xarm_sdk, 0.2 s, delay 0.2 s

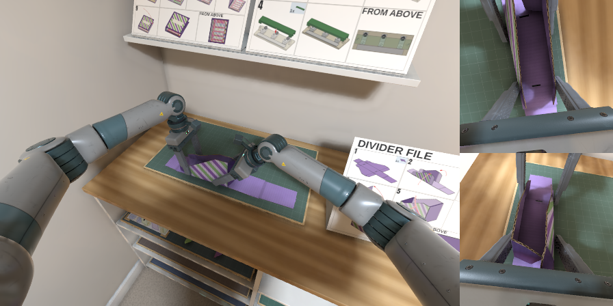R 666 142 32, 18 64 -75, 97 -25 2, 88. L 691 259 36, -5 -19 -98, -97 24 0, 82. Base. Head 10 43. Camera 136 16 649, 72 13 -69, 18 -98 0
right.set_servo_cartesian([665.7, 142.2, 31.6, 178.7, -41.5, 76.5])
right.set_gripper_position(584)
left.set_servo_cartesian([690.5, 259.5, 36.1, -180.0, -11.5, -103.9])
left.set_gripper_position(548)
base.move(0.0, 0.0, 0.0)
head.move(10.3, 43.2)

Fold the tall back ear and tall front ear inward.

right.set_servo_cartesian([663.5, 147.6, 29.8, 180.0, -41.8, 76.3])
right.set_gripper_position(564)
left.set_servo_cartesian([686.4, 236.3, 30.0, -180.1, -12.2, -103.6])
left.set_gripper_position(482)
base.move(0.0, -0.1, 0.0)
